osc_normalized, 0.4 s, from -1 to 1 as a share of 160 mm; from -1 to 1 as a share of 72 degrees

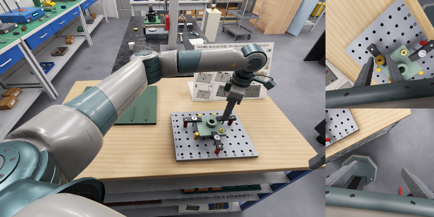R 453 -262 223, 0 0 -100, 0 -100 0, 128. L 649 30 94, 0 0 -100, -100 -3 0, 36. Base. Head 31 45. Camera 126 40 574, 60 36 -71, 51 -86 0

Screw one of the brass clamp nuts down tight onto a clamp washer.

[0.000, 0.000, 0.000, 0.000, 0.000, 0.000, -1.00, -0.005, 0.002, 0.006, 0.000, 0.000, 0.000, 1.00, 0.000, 0.000, 0.000, 0.000, 0.000]
